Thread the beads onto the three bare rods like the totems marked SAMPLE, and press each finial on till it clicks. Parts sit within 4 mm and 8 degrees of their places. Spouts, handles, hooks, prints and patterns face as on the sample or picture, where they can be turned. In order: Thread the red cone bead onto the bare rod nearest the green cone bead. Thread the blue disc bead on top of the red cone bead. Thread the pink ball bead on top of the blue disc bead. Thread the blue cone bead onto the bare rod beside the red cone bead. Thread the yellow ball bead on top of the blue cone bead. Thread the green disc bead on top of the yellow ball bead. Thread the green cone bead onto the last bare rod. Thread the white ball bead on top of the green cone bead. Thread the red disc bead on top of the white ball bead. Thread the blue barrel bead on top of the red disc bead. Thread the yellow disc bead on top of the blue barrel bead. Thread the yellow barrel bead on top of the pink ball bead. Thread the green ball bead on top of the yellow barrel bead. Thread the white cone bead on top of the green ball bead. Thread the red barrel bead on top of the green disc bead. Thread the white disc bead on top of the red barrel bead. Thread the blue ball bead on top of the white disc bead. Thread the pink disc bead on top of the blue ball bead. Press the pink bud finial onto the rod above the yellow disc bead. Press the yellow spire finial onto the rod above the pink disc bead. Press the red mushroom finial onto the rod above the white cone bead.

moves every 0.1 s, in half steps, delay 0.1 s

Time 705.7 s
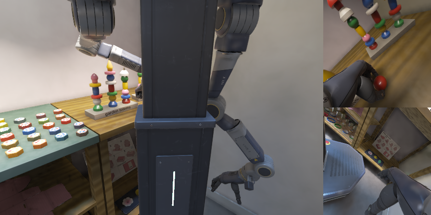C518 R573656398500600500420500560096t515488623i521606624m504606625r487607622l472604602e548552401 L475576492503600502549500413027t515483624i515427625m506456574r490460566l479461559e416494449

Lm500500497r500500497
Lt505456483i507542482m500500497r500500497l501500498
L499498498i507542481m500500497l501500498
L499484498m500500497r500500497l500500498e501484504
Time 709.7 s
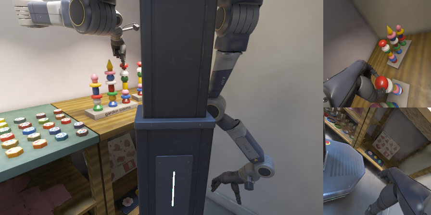C518 R573656398500600500420500560096t515488623i521606624m504606625r487607622l472604602e548552401 L445518490503600498511497401022t519479624i515430625m507455562r490457556l478458551e382470417

Lt499475494
hold
L500504500
L501512498t499475493i503522493
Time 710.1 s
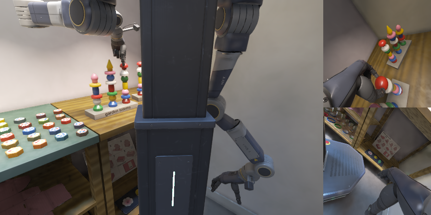C518 R573656398500600500420500560096t515488623i521606624m504606625r487607622l472604602e548552401 L445518490504600498511497401022t518480625i515431625m507455562r490457556l478458551e382470418

L501520498t499475493
L501524498t500474493i504522493e500506500
L499528498t501470491i505526491
L499530498t503465489i506532487
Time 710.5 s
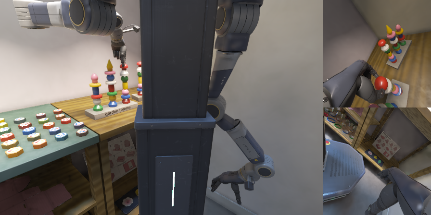C518 R573656398500600500420500560096t515488623i521606624m504606625r487607622l472604602e548552401 L445519490504600499511498401023t516481624i515431625m507455562r490457556l478458551e382471418

L498532499t503461487i506535485
Lt503459485i506538483
Li507537483
Lt504460486i507536484
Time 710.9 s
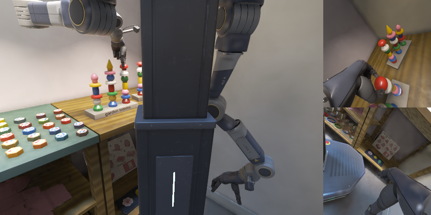C518 R573656398500600500420500560096t515488623i521606624m504606625r487607622l472604602e548552401 L445520490504600499511499401023t516481624i515432625m507455562r490457556l478458551e382471417

hold
L498526499t503462488i506534486
L499514498t503464488i506532487
L499508498t503465489i506531488
L499504498t502467490i505530489
L499504498t502468491i505528490
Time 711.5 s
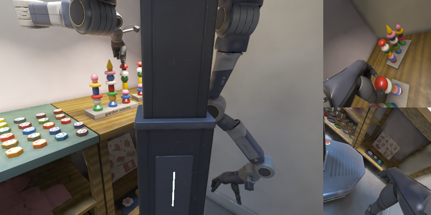C518 R573656398500600500420500560096t515488623i521606624m504606625r487607622l472604602e548552402 L445519490504600498511498401023t516481624i515432625m507455562r490457556l478458551e382471418

Lt502470491i505527490
Lt502471492i504526491
hold
hold
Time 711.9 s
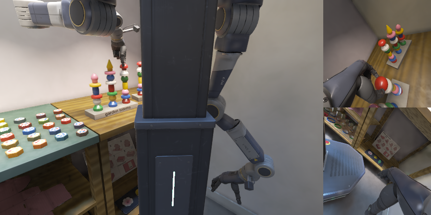C518 R573656398500600500420500560096t515488623i521606624m504606625r487607622l472604602e548552402 L445519490504600498511498401023t516481624i515432625m507455562r490457556l478458551e382471418

Lt501485497i502514496
L499502498t500499500i501500500
Lt500501500i500498500
Lt500502500i500497500
Lt500503500i500497500
L501500496t499506500i500492500m500501503r500501502l500501501
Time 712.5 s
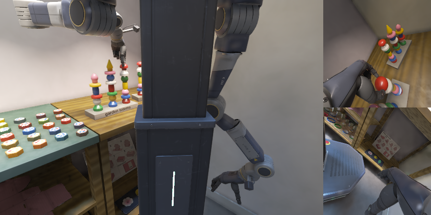C518 R573656398500600500420500560096t515488623i521606624m504606625r487607622l472604602e548552402 L445519490504600498511497401027t516484624i515429625m507455562r490457556l478458551e382471417

L503488497t499514499i500484500m500502507r500504504l501502505
L506470495t499512500i500485500m500501509r500501505l500501504
L514446490t500507500m500501507r500501503l501502504e505470504
L521428486i500496500m500500505r500499504l501501504e509472511
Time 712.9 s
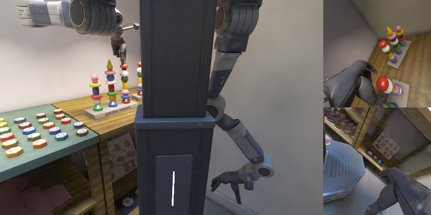C518 R573656398500600500420500560096t515488623i521606624m504606625r487607622l472604602e548552402 L445515490504600498511497401047t515496624i515413625m507457570r490459560l478460555e382470418

L523420486t500499500l501501504e512496522
L522424488r500499503e515512532
L519442493r500500502
L513460500l500500501
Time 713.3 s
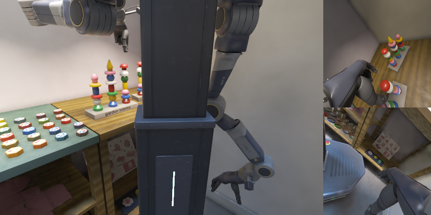C518 R573656398500600500420500560096t515488623i521606624m504606625r487607622l472604602e548552402 L450499487504600498511498401047t515496624i515411625m507457574r490459564l479461559e385467422

L506480500r500501501
Lr500501501
Lm500499501
hold
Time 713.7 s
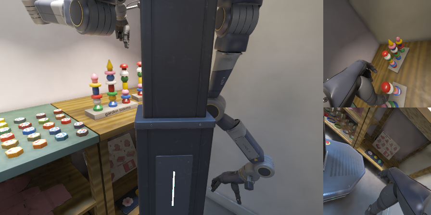C518 R573656398500600500420500560096t515488623i521606624m504606625r487607622l472604602e548552401 L451495487503600498511498401047t515496624i515411625m507457574r490460565l479461559e387465424

hold
hold
hold
hold
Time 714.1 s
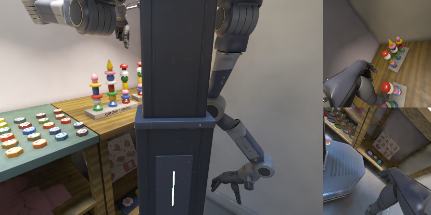C518 R573656398500600500420500560096t515488623i521606624m504606625r487607622l472604602e548552401 L451495487503600498511498401048t515496624i515411625m507456575r490460566l479461559e386465424

hold
hold
hold
hold
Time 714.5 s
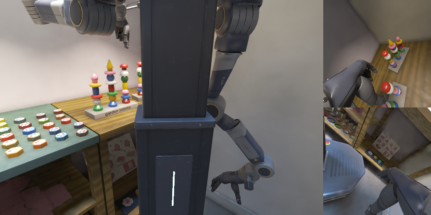C518 R573656398500600500420500560096t515488623i521606624m504606625r487607622l472604602e548552401 L451495487503600498511498401048t515496624i515411625m507456575r490460566l479461559e386465424

done
